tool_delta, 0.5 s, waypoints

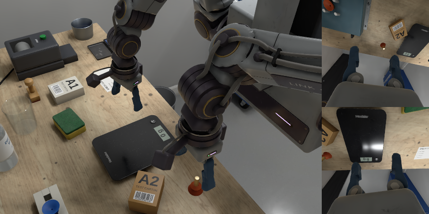R -89 568 624, -4 100 3, -73 -5 68, 72. L 61 475 340, -1 100 0, -51 -1 86, 72. Base. Camera 737, 0 69 72, 100 0 0

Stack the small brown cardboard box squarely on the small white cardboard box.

R573377539494503461500 L499416500501499500500 B500500500
